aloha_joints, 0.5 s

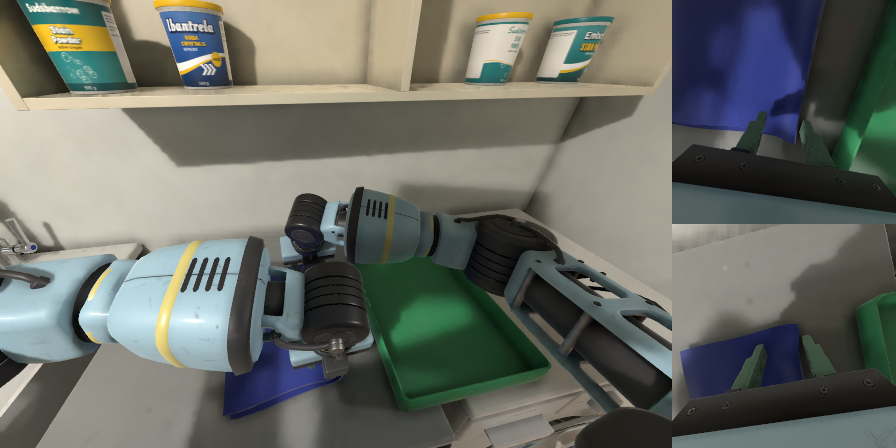R joints 111 22 -85 83 59 -81 67, 652 -102 890, 43 -3 -90, -9 -100 0, 51. L joints 124 0 -99 103 -101 82 -80, 420 -83 890, 25 -2 -97, -7 -100 0, 47. Torso joints 382. Base. Head -18 33. Camera 208 -28 1304, 79 -26 -55, -32 -95 0
[2.171, 0.006, -1.723, 1.797, -1.764, 1.436, -1.399, 0.43, 1.941, 0.380, -1.479, 1.447, 1.036, -1.414, 1.176, 0.46, 0.382, 0.000, 0.000, 0.000, -0.321, 0.582]

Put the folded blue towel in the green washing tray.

[2.235, -0.068, -1.690, 1.734, -1.673, 1.543, -1.425, 0.53, 1.952, 0.454, -1.409, 1.521, 1.091, -1.409, 1.173, 0.53, 0.382, 0.000, 0.000, 0.000, -0.321, 0.581]
